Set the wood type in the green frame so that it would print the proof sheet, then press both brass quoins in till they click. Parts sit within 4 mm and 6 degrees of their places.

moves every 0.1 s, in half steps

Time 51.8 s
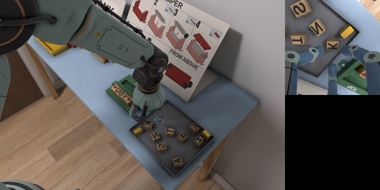C552 R500660350500600500425500566037t500474646i523513646m477513646e451536312

R501530498
R500530500
R500524500
R498518499
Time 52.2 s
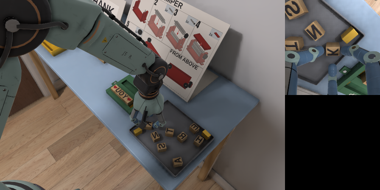C552 R500665350500600500425500567037t500474646i523513646m477513646e454539314

hold
R500502500
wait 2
Rt500504500i496498500m503498500
hold
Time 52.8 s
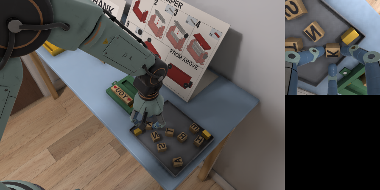C552 R500666350500600500425500567033t500476646i521512646m478512646e454539315

Rt500504500i496498500
Rt500501500i499499500m501500500
Rt500503499i496497498m504498499
Ri495496497
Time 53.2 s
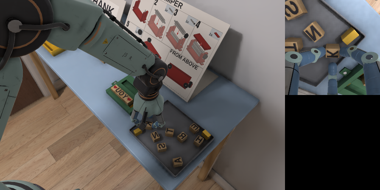C552 R500666350500600500425500567028t500477646i519512646m481511646e454539315

R500492500t500504499i495496498m504497499
R500478500
R499464506502514501500t500505498m502499499
R492452516501538503500
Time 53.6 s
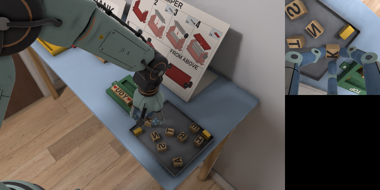C552 R500660351500600500431499573025t500478646i518512646m485509645e452537313

R485456533501560503500i497495498
R477474549502574504500
R474490559503582507500
R473498561504582505500
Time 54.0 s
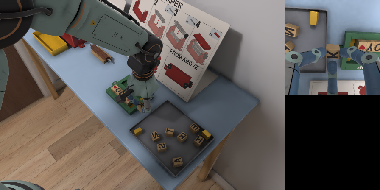C552 R495655362497600503480497598024t500479646i518512646m485509644e449536314

R472500562505584503500
R470500561505584503500
R471500560505582503500
R471500560506582501500
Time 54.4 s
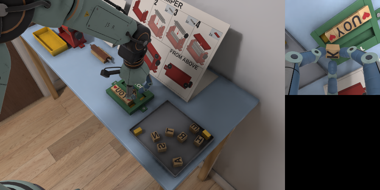C552 R489655375499600507542494591024t500479646i518512646m485509644e447538319

R471500560507584500500
R470500561507584500500
R471504560507582500500
R473508556505580499500
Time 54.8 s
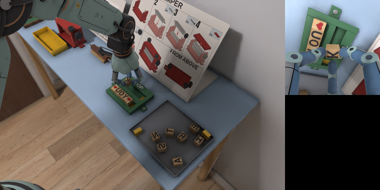C552 R482656388505599510587490549024t500479646i518512646m485509644e444539324

R479512546504566498500
R485516528503546499500
R493514512503526499500
hold
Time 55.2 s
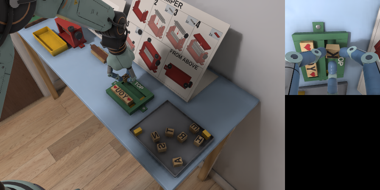C552 R480658394510599509597489521024t500479646i518512646m485509644e442542329

hold
Ri497494498
hold
R500506500500498500500
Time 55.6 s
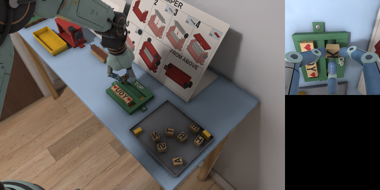C552 R480658394510599510597488521024t500478646i518512646m485509644e442541329

R501516498500494500500
R501520498500494500500
R500518500
R498512499
